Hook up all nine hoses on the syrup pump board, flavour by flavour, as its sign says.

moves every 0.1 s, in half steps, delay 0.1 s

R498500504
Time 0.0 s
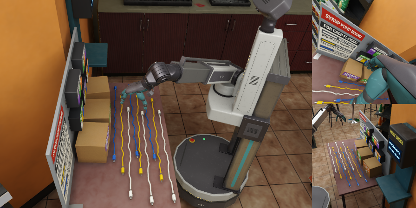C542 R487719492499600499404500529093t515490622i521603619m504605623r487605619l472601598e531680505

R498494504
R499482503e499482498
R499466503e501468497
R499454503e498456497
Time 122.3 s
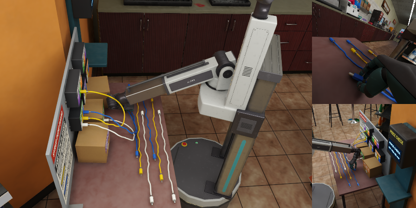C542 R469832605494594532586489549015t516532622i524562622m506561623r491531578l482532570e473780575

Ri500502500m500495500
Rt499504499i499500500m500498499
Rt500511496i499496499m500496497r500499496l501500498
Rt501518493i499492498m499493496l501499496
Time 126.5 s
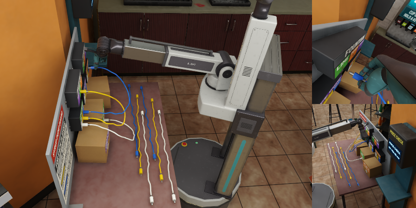C542 R423741596477597490489507599010t516536622i524562623m507559623r492529564l483531556e465697576

R474498500t501512496i499494499m499492497
R481498500
R484498501
R489500502
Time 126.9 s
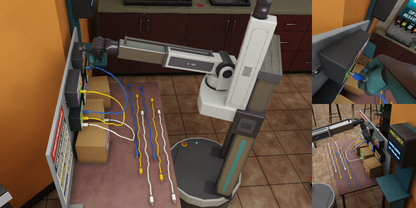C542 R418741596476596490491507599011t516535622i524562623m506559624r492529564l483531556e460696575

Rt501514495
Rt502516494i499494499m499491496
Rt502518492i499493498m499490495
Rm499489495
R496500500499500503500t504527487i498487497m499485493l501500502
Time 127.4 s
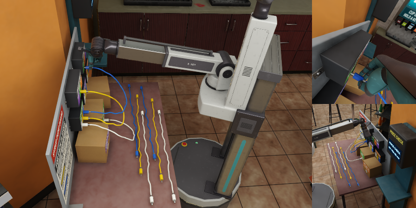C542 R417741596475596490491507599010t515535622i523562623m506559623r492529564l483531556e460696575

R491500501499500506500t505533482i498483495m499481490
R488500500m500480490l501500501
R486502500t505534481i497482494
R482502497m498479489
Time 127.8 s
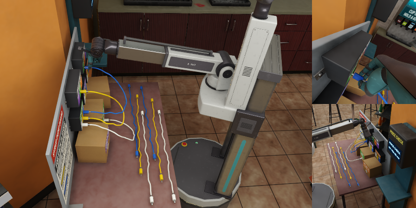C542 R416741596473596490491508599009t515536622i524561623m506559623r492529564l483531557e460697575

R481502496
R478504495
R478504495
R482504494
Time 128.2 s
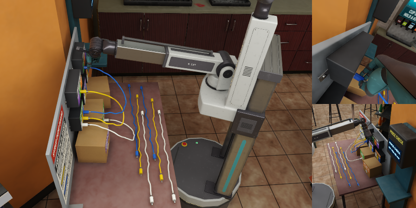C542 R414741595474596490491508599009t513537621i521562623m505559624r492529564l483531556e457697575

R483506496
R483506496
hold
hold
R489506497t507530485i500483495m500481491
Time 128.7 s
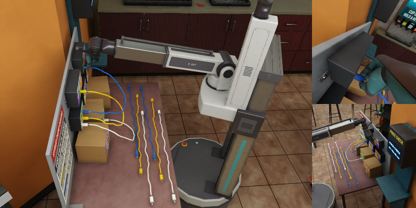C542 R414740595474596490491508599009t512537621i521561623m504559624r492529564l483531556e456697575

R496504500t506528487i500485496m501482492
R499502503t505526488i499486496m499483492
R498502501t503526488i498488496m496485493
R498502501t502526488i498489497m496487493
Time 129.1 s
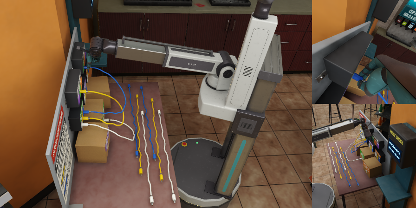C542 R415740596473596490491508599009t515535622i524560622m507558624r492529564l483531556e458697575

Rt503526489m499485493
Rt503525489
hold
Rt503525490m499486494l500500501
Rt502518493i498493498m500491495r499500502l500500502
Rt501505498i499501500m501501498r499501506l500501509
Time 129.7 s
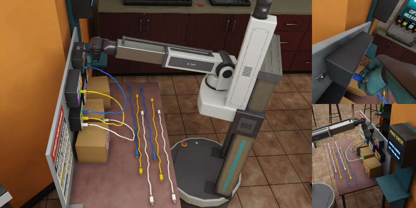C542 R415741596473596490491508599009t515534622i524560622m505558624r492529564l483531556e459696575

Rt500495500i500506501m501508499r500500509l499501512
Rt500494499i500506500m500509499r500502510
Rt500493500i500506500m500508500r500502507l500501506
Rt500496500i500503500m500503500r499501503l501501504
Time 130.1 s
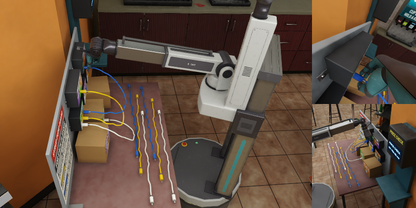C542 R415741595473596490490508599022t515529622i523566623m506567623r492531576l482532568e459697575

Rt500499500i500501500r499501502
Ri500499500l500501502
hold
hold
R507488507499500503500
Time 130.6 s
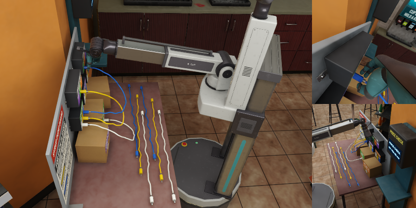C542 R415741595473596490490508599024t515528622i523567623m506567623r491532578l482532570e459697575

R518478514499502506500
R542474530497508507500
R564480543495516508500
R579496552495524508500
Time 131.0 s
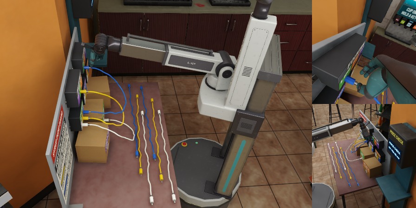C542 R421736600469594490494509599024t515528622i523567623m506567623r491532578l481532570e465694578

R584512556493530507500
R582526553492532505500
R581536551492532503500
R581542551494532501500
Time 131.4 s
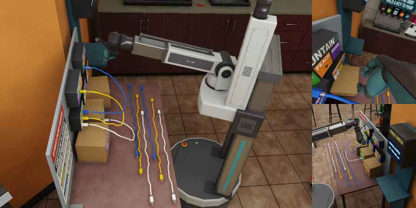C542 R441741612461592493518516597024t515528622i523567623m506567623r491532578l481532570e483697589

R578544550496532500500
R577548549494534499500
R573550546494534499500
R572552544496534498500
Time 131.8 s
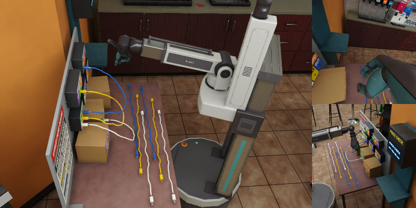C542 R459751623459591499542520589024t515528622i523567623m506567623r491532578l481532570e495706596

R572556544497534495500
R570556544499534494500
R569558542499534494500
R568562540497534492500
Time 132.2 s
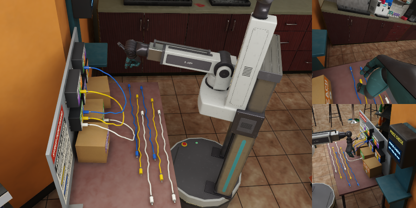C542 R475764632462592507564520574024t515528622i523567623m506567623r491532578l481532570e503716603

R565562540499536491500
R561562537501534490500
R560564536501534490500
R553562533501532490500
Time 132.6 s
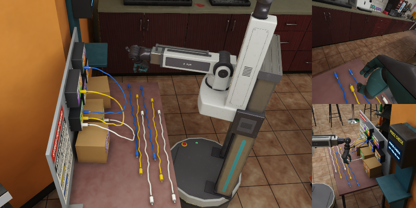C542 R489778641471594516582516555024t515528622i523567623m506567623r491532578l481532570e507727610

R548558529500530488500
R535546523501522490500
R521528515501514494500
R509512506
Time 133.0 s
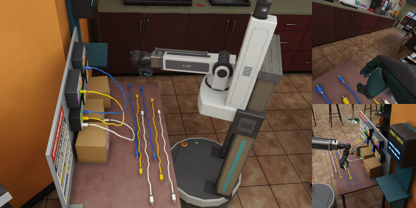C542 R498788646480596521591511540024t515528622i523566623m506567623r491532578l481532570e508736615

hold
R499502503499500498500
hold
R498500501
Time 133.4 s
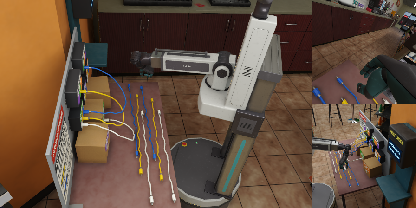C542 R498789646481596521591510539024t515528622i523566623m506567623r491532578l481532570e508736615

B498505500
B495514500
B493523500
B490532500
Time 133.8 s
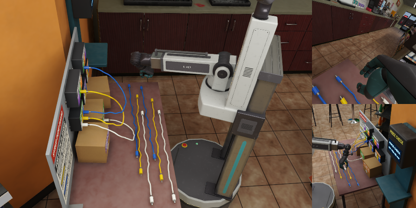C542 R498789641481596520591510539024t515528622i523566623m506567623r491532578l481532570e508736609

B487539500
B485544500
B485548500
B484550500
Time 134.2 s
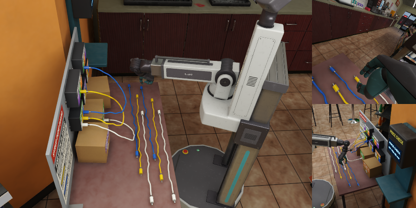C542 R499789623481596521591510539024t515528622i523566623m506567623r491532578l481532570e508736595

B484550500
B485547500
B486544500
B487539500
